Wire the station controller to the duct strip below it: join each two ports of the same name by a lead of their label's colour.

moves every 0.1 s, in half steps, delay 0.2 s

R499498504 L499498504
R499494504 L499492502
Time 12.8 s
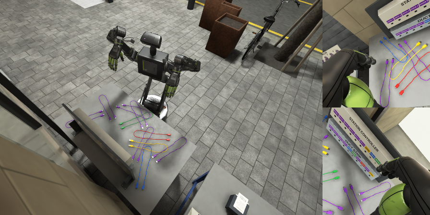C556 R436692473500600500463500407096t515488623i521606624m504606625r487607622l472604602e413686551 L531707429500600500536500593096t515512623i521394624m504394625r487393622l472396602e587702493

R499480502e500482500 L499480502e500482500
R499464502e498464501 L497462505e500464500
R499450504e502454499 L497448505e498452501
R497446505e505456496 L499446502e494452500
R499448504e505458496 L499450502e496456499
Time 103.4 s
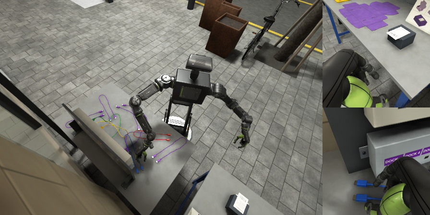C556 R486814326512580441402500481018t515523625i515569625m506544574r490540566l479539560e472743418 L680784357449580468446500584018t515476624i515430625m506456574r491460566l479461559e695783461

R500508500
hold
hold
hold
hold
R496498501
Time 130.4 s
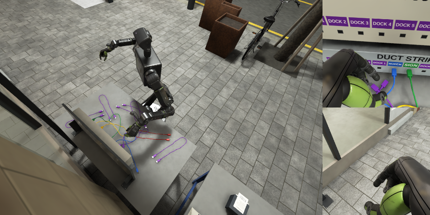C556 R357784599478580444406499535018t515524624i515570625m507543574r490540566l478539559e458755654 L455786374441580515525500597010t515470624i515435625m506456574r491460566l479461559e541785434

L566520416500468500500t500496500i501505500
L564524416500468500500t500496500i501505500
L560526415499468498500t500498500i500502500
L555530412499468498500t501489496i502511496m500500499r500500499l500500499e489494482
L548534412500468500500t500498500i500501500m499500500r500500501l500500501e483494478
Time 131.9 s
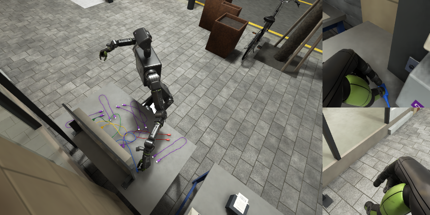C556 R357784599478580444406499535018t515524624i515570625m507543574r490540566l478539559e458755654 L480815314445580476460500592000t515462625i516444626m506456574r490460566l479461559e523784421

hold
hold
L499498502
hold
hold
hold
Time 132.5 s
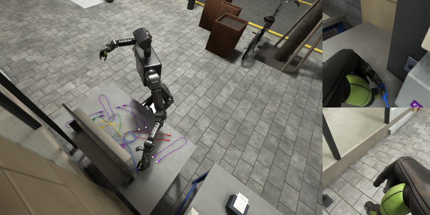C556 R357784599478580444406499535018t515524624i515570625m507543574r490540566l478539559e458755654 L479815315445580476460500592000t515462625i516444625m506456574r490460566l479461559e523784421

L483516492
L469534484
L471536485
L483526492
L496518499
L502512501500498500500
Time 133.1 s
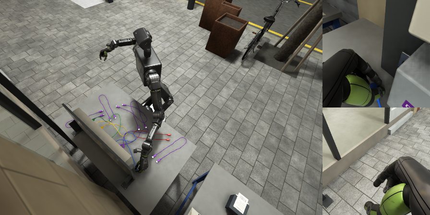C556 R357784599478580444406499535018t515524624i515570625m507543574r490540566l478539559e458755654 L475821312445580476460500592000t515462625i516444625m506456574r490460566l479461559e517783419

L505510505
L510508506
L526504512
L545500519
L556500524t498501499
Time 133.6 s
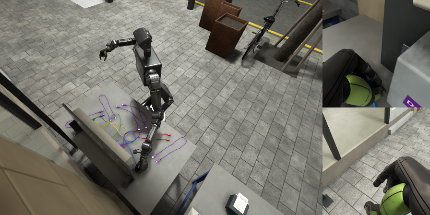C556 R357784599478580444406499535018t515524624i515570625m507543574r490540566l478539559e458755654 L475824312445580476459500591000t516462625i516444625m506456574r490460566l479461559e516784420

L561500527t497501499
L561500527
L559500525e551500527
L554500524i500501500
L545498521t499498499i500504499
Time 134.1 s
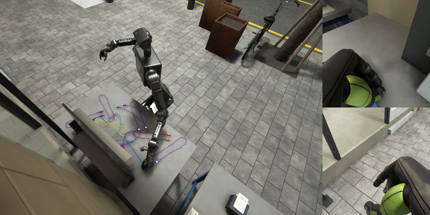C556 R357784599478580444406499535018t515524624i515570625m507543574r490540566l478539559e458755654 L491824319445580476459500591000t515462624i516444625m506456574r490460566l479461559e531786428

L524492510t500502500i500500499
L502480499t500509501i499491500
L495456497t500514501i498484501
L497440497t500512501i499486501
L498454499
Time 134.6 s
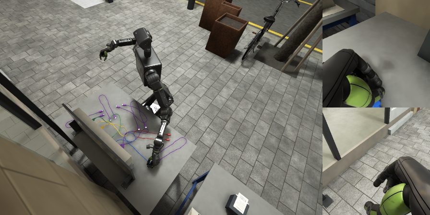C556 R357784599478580444406499535018t515524624i515570625m507543574r490540566l478539559e458755654 L498821322445580476460499591003t515467624i516441625m506456574r490460566l479461559e536785430

hold
hold
hold
hold
hold
L482478519498508501500
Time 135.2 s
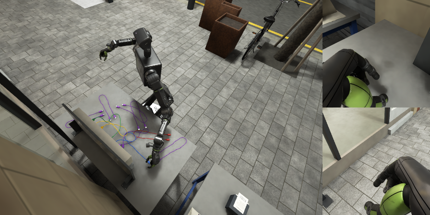C556 R357784599478580444406499535018t515524624i515570625m507543574r490540566l478539559e458755654 L498814322445580476460500592018t515476625i515430626m506456574r490460566l479461559e537784429

L464458541498518501500
L449452557500526500500
L441456566500528500500
L436460569500528500500e523494516
L435464572500528500500
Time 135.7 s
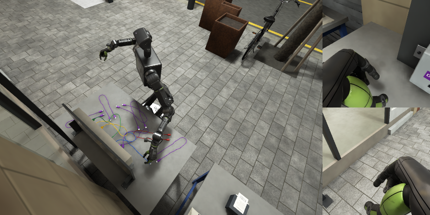C556 R357784599478580444406499535018t515524624i515570625m507543574r490540566l478539559e458755654 L488806334442580485475500597018t515476625i515430626m506456574r490460566l479461559e541784433

L435466572502530501500
L433468572502530501500
L432466570500530500500
L432468570500528500500
L432468570501528502500
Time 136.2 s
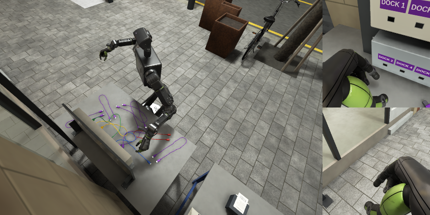C556 R357784599478580444406499535018t515524624i515570625m507543574r490540566l478539559e458755654 L470797354440580500501500600018t515476625i515430626m506456574r490460566l479461559e545783436

L433468572501530502500e503488487
L433470572500530500500
L433470572500528500500
L432470570502528501500
L434472568502528501500
